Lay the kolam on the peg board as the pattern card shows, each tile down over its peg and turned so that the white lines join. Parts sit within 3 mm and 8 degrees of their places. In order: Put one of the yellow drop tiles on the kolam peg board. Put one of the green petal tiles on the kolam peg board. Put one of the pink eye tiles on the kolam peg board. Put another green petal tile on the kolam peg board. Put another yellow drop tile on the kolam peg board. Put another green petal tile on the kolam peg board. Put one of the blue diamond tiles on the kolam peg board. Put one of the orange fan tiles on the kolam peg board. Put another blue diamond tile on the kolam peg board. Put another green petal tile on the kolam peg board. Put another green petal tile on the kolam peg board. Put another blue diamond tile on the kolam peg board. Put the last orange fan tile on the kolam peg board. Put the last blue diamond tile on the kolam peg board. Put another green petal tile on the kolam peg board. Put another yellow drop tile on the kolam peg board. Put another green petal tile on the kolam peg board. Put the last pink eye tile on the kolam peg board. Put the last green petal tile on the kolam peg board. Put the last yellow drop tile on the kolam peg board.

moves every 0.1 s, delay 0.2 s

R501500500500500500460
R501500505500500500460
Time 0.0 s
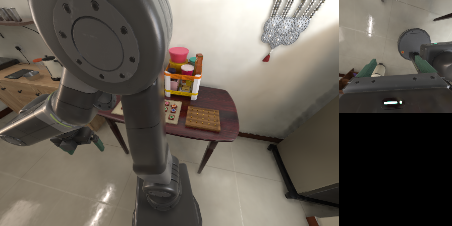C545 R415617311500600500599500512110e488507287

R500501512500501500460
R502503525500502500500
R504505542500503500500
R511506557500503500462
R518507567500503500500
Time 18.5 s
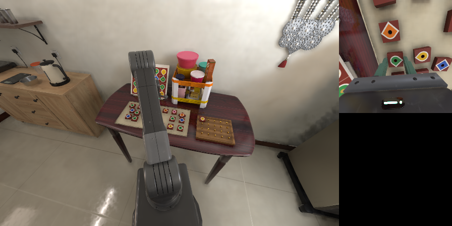C545 R473676437500600500472500404043e473552371

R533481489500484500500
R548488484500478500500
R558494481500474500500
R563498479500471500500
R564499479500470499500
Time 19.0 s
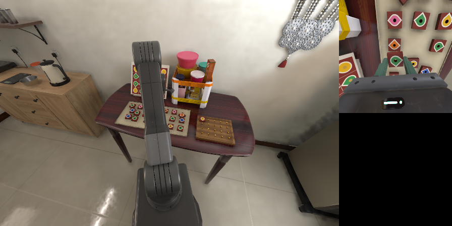C545 R487664433500600500494500400043e481542365

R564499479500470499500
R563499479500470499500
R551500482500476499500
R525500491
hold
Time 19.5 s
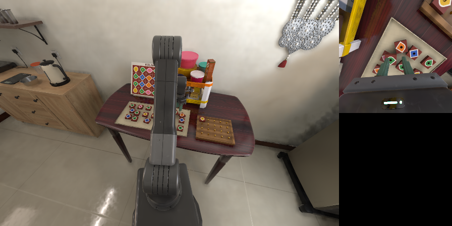C545 R522663422500600501548501412035e500537361

hold
R492500501500504500519
R483501504500508500500
R471505509500513500500
R463509512500517500500
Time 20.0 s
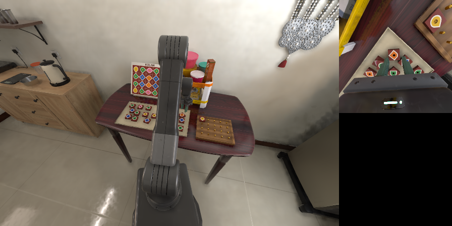C545 R527664420500600501554500416035e503537361

R467511510500516500500
R477509506500511500500
R489505502500505500500
hold
hold
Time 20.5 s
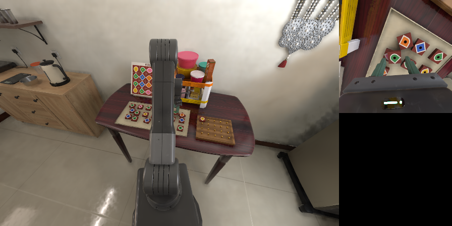C545 R512668425500600500531500405054e495541365

hold
R500504499
R500509499
R501510499
R500509499
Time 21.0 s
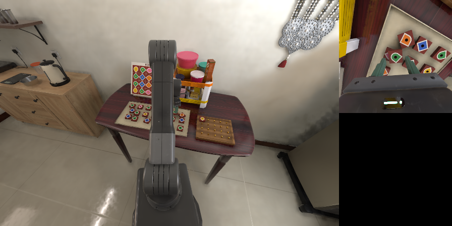C545 R511670425500600500531500405054e494542366

R500508499
R500506499
R500503499
hold
hold
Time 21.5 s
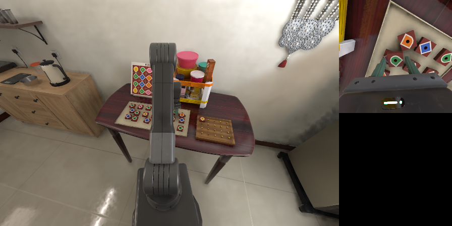C545 R511675425500600500531500405054e494545368

R500499499500500500481
hold
hold
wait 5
R499488499
R500477499
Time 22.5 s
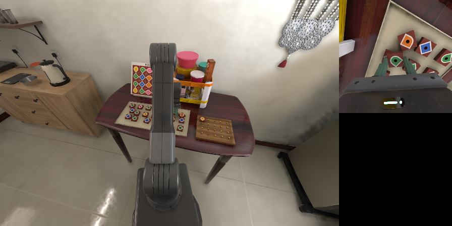C545 R511675425500600500531500405043e494545369

R506475497500497500500
R515480494500493500500
R529486490500487500500
R542491486500481500500
R550495483500477500500
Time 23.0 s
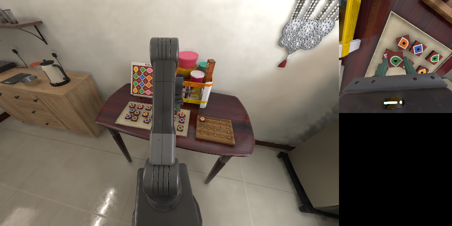C545 R516665424500600500538500407043e496539363

R553498482500475500500
R555501482500474500500
R555503481500473499500
R555506481500473499500
R553508482500474499500
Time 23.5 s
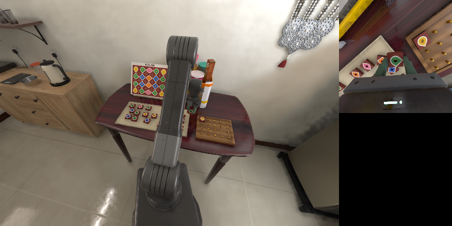C545 R544664415499600500575501434043e511537360

R551509483500476499500
R545508484500478499500
R532506488500484500500
R519504492500490500500
R509502496
